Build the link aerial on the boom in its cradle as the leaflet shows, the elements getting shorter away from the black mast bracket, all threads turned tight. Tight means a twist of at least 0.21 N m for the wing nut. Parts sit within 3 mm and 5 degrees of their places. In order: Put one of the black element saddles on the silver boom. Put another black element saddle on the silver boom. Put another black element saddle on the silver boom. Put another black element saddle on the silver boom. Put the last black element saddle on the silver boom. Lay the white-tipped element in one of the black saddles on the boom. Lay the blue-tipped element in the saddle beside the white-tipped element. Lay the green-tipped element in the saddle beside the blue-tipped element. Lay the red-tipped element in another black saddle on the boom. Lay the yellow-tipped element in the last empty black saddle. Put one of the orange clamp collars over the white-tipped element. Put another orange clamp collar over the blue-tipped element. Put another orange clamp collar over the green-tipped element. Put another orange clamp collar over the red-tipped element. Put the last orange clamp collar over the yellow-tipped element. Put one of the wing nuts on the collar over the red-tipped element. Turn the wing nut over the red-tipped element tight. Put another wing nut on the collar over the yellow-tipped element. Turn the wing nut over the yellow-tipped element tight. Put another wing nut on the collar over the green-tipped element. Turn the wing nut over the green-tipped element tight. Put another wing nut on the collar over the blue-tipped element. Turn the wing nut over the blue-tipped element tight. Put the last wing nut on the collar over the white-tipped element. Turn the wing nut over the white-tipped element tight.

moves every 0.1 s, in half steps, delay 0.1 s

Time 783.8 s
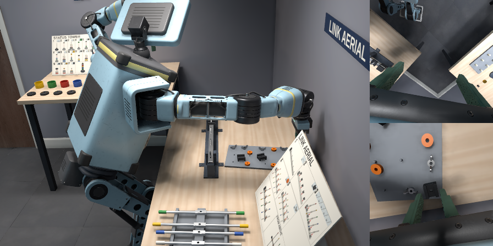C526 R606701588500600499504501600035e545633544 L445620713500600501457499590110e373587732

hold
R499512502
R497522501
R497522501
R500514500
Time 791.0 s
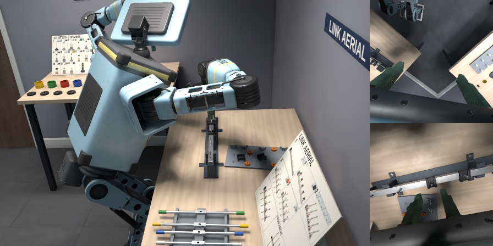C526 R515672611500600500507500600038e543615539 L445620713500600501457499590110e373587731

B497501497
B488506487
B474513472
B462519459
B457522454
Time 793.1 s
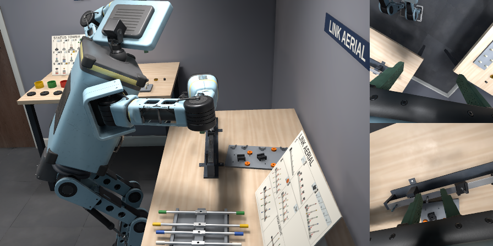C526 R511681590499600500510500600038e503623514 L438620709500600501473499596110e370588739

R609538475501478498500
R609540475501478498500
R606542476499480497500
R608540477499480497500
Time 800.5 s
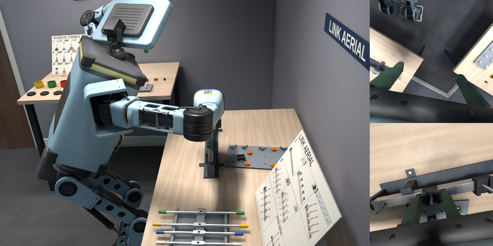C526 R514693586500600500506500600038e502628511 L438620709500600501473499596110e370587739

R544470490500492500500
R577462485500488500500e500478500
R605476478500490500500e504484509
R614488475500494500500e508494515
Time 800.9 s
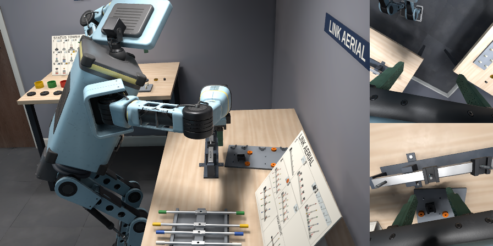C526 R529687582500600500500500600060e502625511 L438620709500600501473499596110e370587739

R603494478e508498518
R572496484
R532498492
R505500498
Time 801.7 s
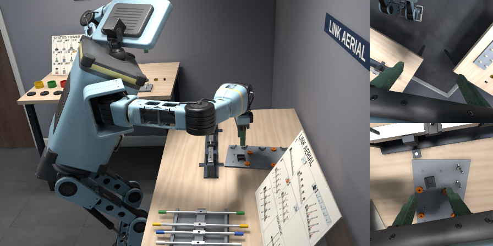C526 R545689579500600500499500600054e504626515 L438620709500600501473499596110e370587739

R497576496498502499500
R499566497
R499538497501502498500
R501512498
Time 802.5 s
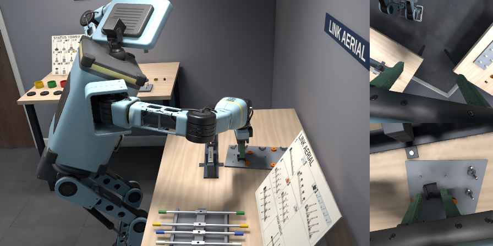C526 R544703578501600500500500600038e504633515 L438620709500600501473499596110e370587739

R498520499
R500514500e503500506
R500508500
R500502500
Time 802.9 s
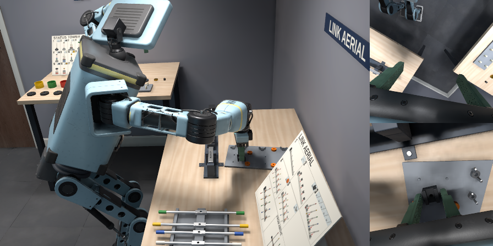C526 R544706578501600500501500600038e504634516 L438620709500600501473499596110e370587739

hold
R500500500500500500462
hold
hold
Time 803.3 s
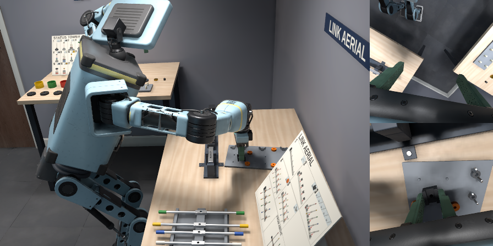C526 R544706578501600500501500600029e504634516 L438620709500600501473499596110e370587739

hold
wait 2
R491456495
R477416488
R448408470500502500500
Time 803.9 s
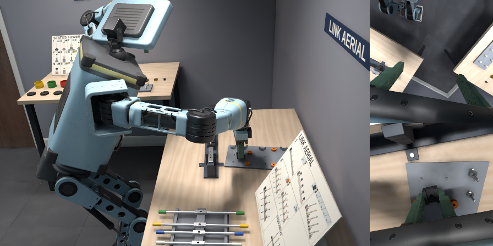C526 R542697577501600500501500600029e502630512 L438620709500600501473499596110e370587739

R417424453501506503500e459464428
R402434445501506503500e448468420
R401444444499506502500
R417472453
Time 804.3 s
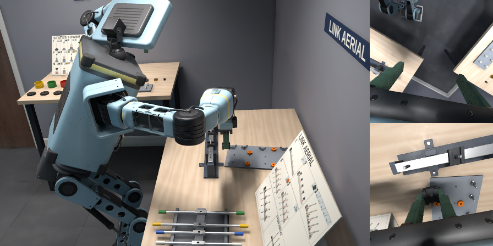C526 R523682566501600500505500600029e492624496 L438620709500600501473500596110e370587739

R438498464498504504500
R466506479
hold
hold
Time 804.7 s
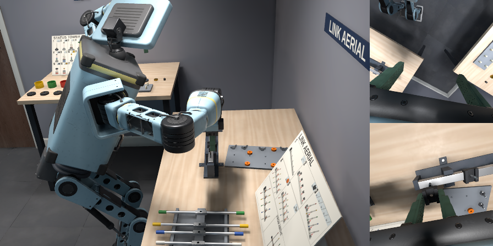C526 R514682561500600499507501600029e486624490 L438620709500600501473500596110e370587739

hold
R490504501
R484506500
R487512500
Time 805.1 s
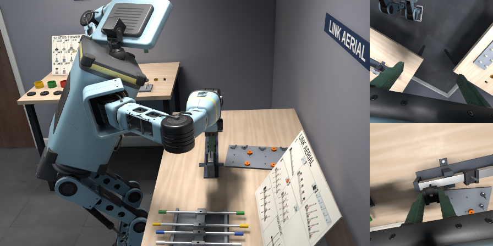C526 R512683561500600499507501600029e486625489 L438620709500600501473499596110e370587739

R496516500
R500514500
R502510501
R500508500
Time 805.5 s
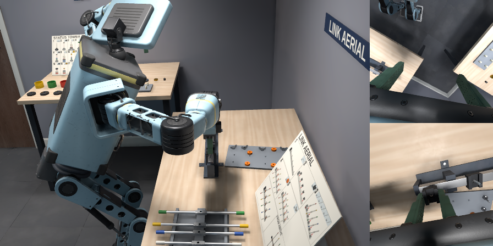C526 R512686561500600499507501600029e486626489 L438620709500600501473499596110e370587739

R500510500
hold
hold
hold
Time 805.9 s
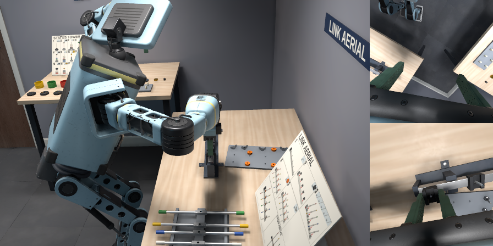C526 R512687561500600499507501600029e486626489 L438620709500600501473499596110e370587739

R498514499
R498526499
R501526498
R501516498
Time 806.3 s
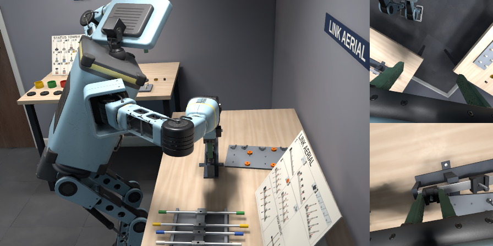C526 R512691561500600499507501600029e486628490 L438620709500600501473499596110e370587739

R500512500
R500510500
R500506500
hold
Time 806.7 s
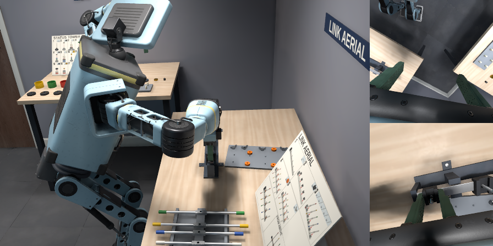C526 R512693561500600499507501600029e486628489 L438620709500600501473499596110e370587739

hold
R500506500502500501510
R501506498502500501509
hold
hold
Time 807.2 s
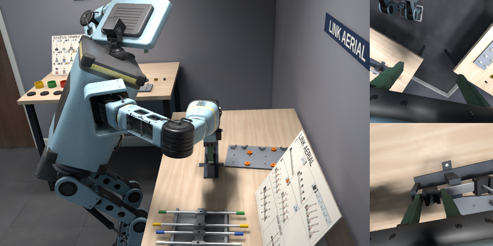C526 R512693561500600500507500600038e486629489 L438620709500600501473499596110e370587739

R500478500e500482500
R500436500
R496418478500500500492
R491430436
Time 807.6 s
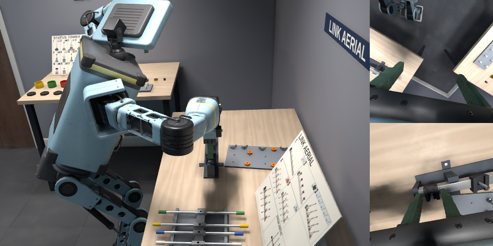C526 R512684560500600500507500600031e484624487 L438620709500600501473499596110e370587739

R487460402500502500500
R483490384
R482506379
R483510377
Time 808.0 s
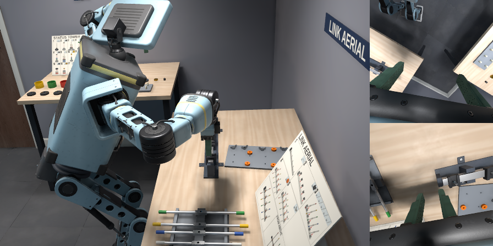C526 R508678539500600500508500600030e463626473 L438620709500600501473500596110e370587739

R483512377500502500500
R483512377
R483510377e404516480 Le502500501
R485510376e415518488
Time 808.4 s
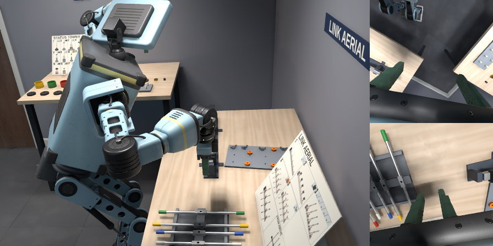C526 R504680512500600500509500600030e440630466 L438620709500600500473500596110e370587739

R484512378498502499500e424514493
R483512377e434508496
R483510377e445506500
R483510377e458506502
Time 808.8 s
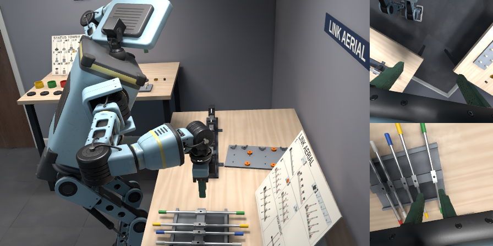C526 R501682485500600500509500600030e425632465 L438620709500600501473500596110e371587740

R485510385498502499500e470504502
R485508401e481500501
R491506432e491498500
R497504469
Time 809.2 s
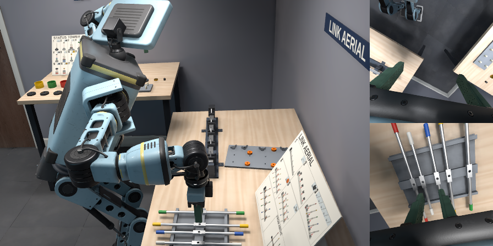C526 R497684461500600500510500599030e420632466 L438620709500600501473499596110e370587740

hold
hold
hold
R499536502500500500490
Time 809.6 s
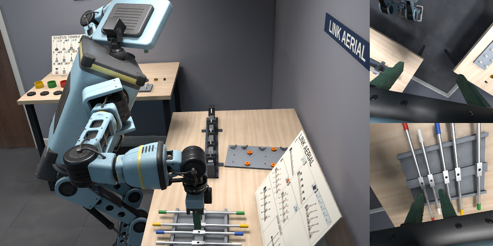C526 R497684459501600500510500599030e420632466 L438620709500600501473499596110e371587740

R496570503
R495580502e500510500 Le500500500
R495570502e502510501
R497542501500500500500e502508501
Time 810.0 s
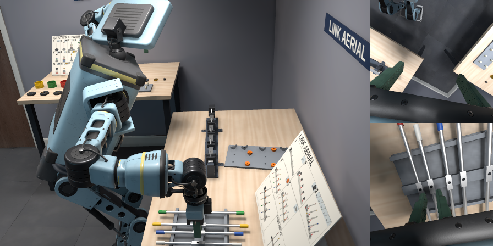C526 R496698460500600500510500599020e420633466 L438620709500600501473499596110e371587740

R498514499e500502500
hold
hold
R499508502
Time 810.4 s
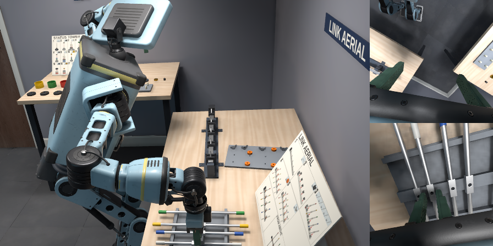C526 R496702460500600500510500599020e420634466 L438620709500600501473499596110e371587740

R499516502
R500516500
R500512500
hold
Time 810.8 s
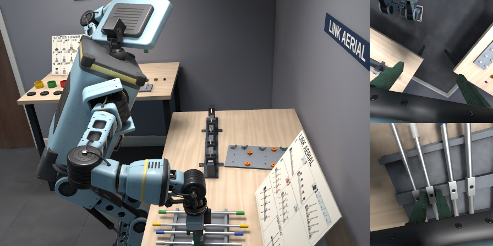C526 R495705460500600500510500599020e421634466 L438620709500600501473499596110e371587740

R502502501
R500500500500500500480
R500500500
hold
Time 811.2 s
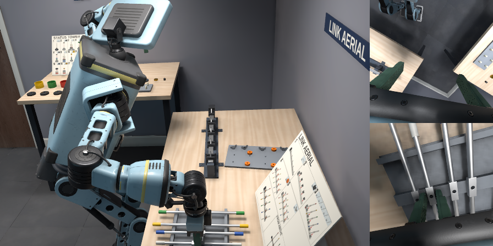C526 R496705460500600500510500599013e421634466 L438620709500600501473499596110e371587740

hold
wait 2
R506476531
R511454563
R518456594e516500500
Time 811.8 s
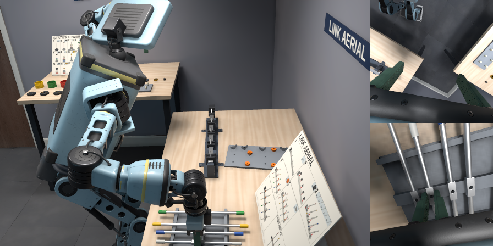C526 R497702464500600500510500599013e421633466 L438620709500600501473499596110e370587740

R520470613500498500500e532502499
R522476623e544496499
R524478624502498501500e557492499
R524478624e572490502
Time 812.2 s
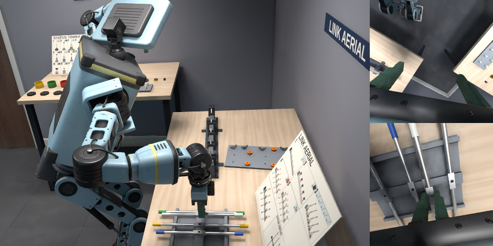C526 R501695489501600499509501600013e430632465 L438620709500600501473499596110e371587740

R521478625e579492509
R521476625
R522476623
R522478623
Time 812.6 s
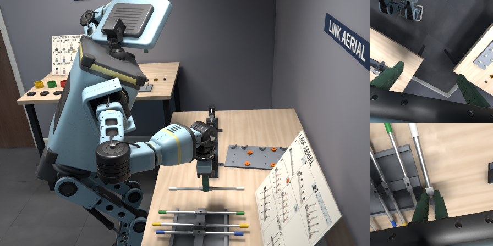C526 R506690516500600499509500600013e450629468 L438620709500600501473499596110e371587740

R522478623500498500500
R524478624
R523478622e609476564
R519480608e593474564
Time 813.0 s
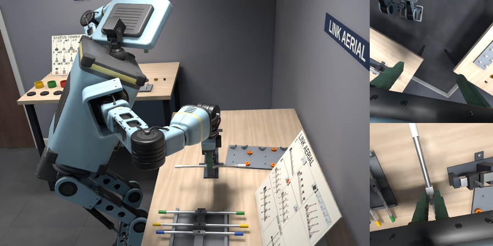C526 R511685543500600499508501600013e474625480 L438620709500600501473499596110e370587740

R516484588e572476557
R507490549502498501500e538488534
R503496515e510498510
R500500500
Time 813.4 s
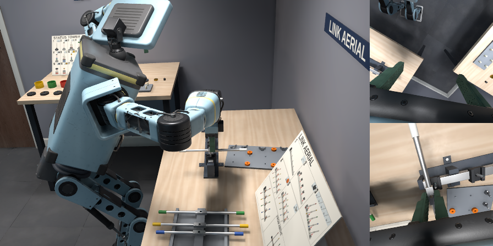C526 R514682559500600500507500600013e484622488 L438620709500600501473499596110e371587740

hold
hold
hold
R491502509
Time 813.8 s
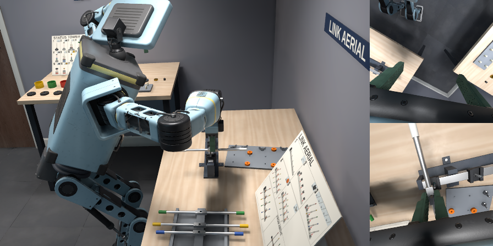C526 R514683559500600500507500600013e484622488 L438620709500600501473499596110e370587740

R483506518
R488506514
R494506506
R499506502
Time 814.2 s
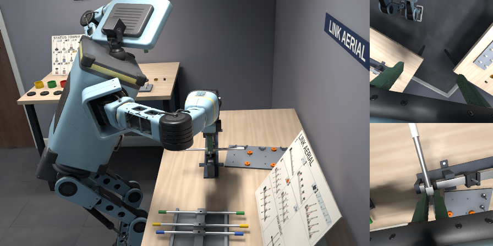C526 R512684561500600500507500600013e486622489 L438620709500600501473499596110e371587740

R500508500
R501510498
R501512498
hold
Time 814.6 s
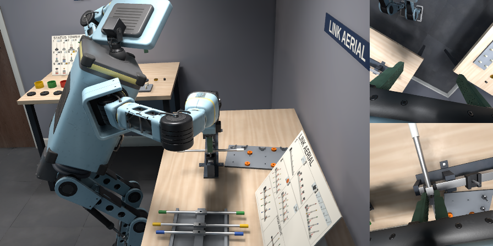C526 R512686561500600500507500600013e486623489 L438620709500600501473499596110e371587740

hold
hold
R500508500
R498518499
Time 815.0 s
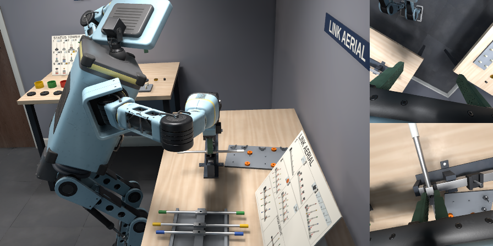C526 R512687561500600500507500600013e486623489 L438620709500600501473499596110e370587740

R498516499
R501510498
R500506500
R500506500
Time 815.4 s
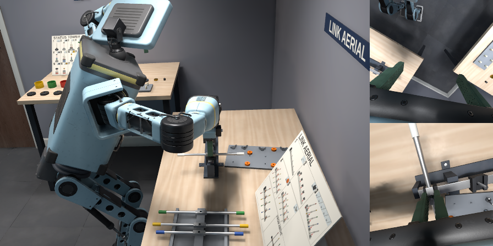C526 R512690561500600500507500600013e486624489 L438620709500600501473499596110e370587740

R500508500
R500508500
hold
hold
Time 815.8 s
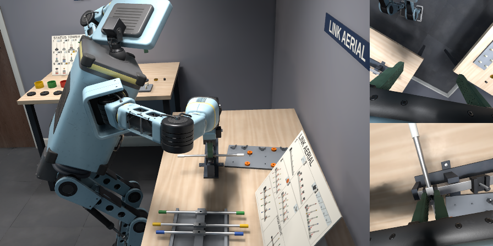C526 R511691561500600500507500600013e486625489 L438620709500600501473499596110e370587740

R500502500500500500510
R500502500500500500509
hold
hold
R500478500
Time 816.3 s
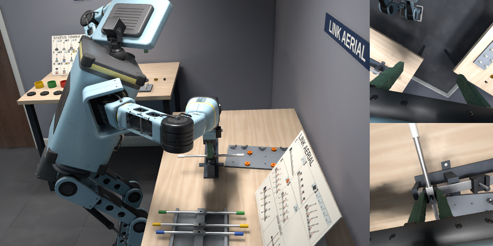C526 R511691561500600500507500600022e486625489 L438620709500600501473499596110e371587740

R499434497
R495422472
R487450427500500500503
R483490393
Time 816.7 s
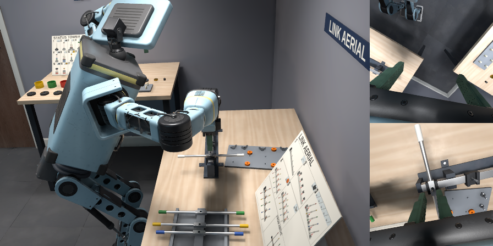C526 R511679557501600500507500600022e479622483 L438620709500600500473500596110e370587740

R482520379
R481536376499502502500
R480540378
R480540378500502500500e388524464
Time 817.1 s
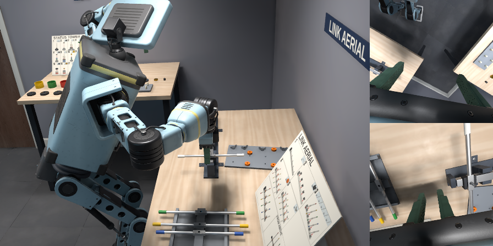C526 R506683530500600500508500600025e455628470 L438620709500600500473500596110e370587740

R481540376e392524473
R483538377e404524484
R483538377498502499500
R480540378
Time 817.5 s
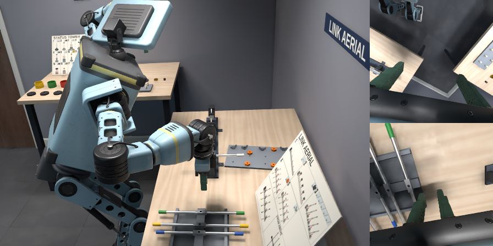C526 R502692503500600501509499600025e433633466 L438620709500600501473499596110e370587740

R478540377
R482536386e453510502
R485532398
R491522429498502499500
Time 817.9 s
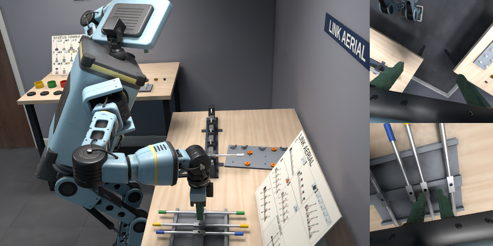C526 R498700478500600501509499600025e422634466 L438620709500600501473500596110e370587740

R495510468
hold
hold
hold
